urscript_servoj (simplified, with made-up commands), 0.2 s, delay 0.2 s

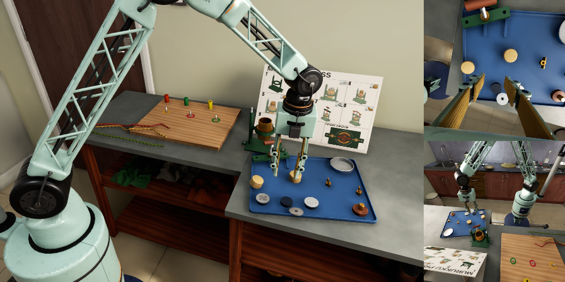R joints 57 33 100 -1 49 -64, 439 -635 108, -3 2 -100, 13 -99 -3, 57. Torso joints 21. Base. Camera -412 -680 806, 77 29 -57, 33 -94 -3
servoj([0.9925, 0.5831, 1.7462, -0.0176, 0.8493, -1.1112])
rq_move(173)
set_torso([0.021])
set_base([0.000, 0.000, 0.0000])

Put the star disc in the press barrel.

servoj([1.0005, 0.6654, 1.7147, -0.3101, 0.8930, -0.9639])
